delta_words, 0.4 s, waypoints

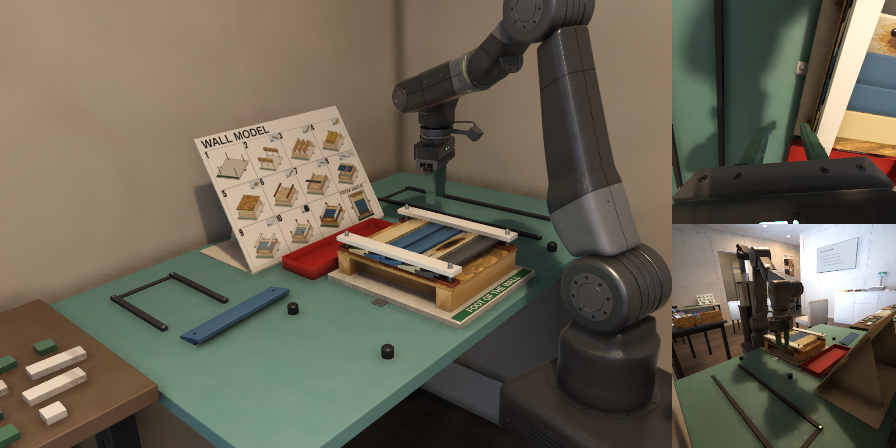R 196 438 1288, 0 100 0, -49 0 -87, 45. Base. Camera 534, -2 36 93, 100 5 0

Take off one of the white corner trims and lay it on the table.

R right 42 up 16 near 123 cw 13 B500500500
